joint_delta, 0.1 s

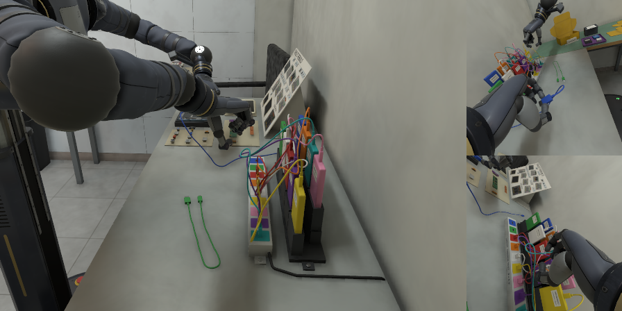R joints 84 58 -108 134 19 -43 55, 461 -109 943, 36 6 -93, 61 74 28, 15, tips 17 26 107, 17 68 108, 6 44 74, -10 40 66, -21 40 59. L joints 33 75 -56 112 126 -51 -57, 368 216 894, -23 -34 -91, -35 90 -25, 4, tips 18 -33 106, 18 -60 108, 7 -45 63, -10 -43 56, -22 -42 51. Torso joints 706. Base. Camera 382 -842 1265, 9 90 -44, 100 -9 1

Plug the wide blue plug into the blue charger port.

R455446530502409466520501t500499500i500500500m500500499r500500500l500500500 L479410509426580495508496t501492496i502509495m500500500r499499499l500500500
